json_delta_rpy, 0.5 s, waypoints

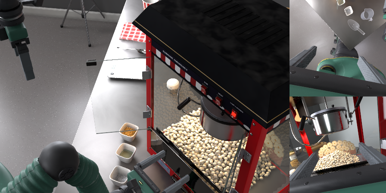R 674 -117 335, 98 18 0, 18 -98 0, 110. L 337 180 673, 0 0 -100, 0 -100 0, 110. Base. Camera 263 -771 1395, 31 65 -70, 90 -44 -1

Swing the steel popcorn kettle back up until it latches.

{"done": true}
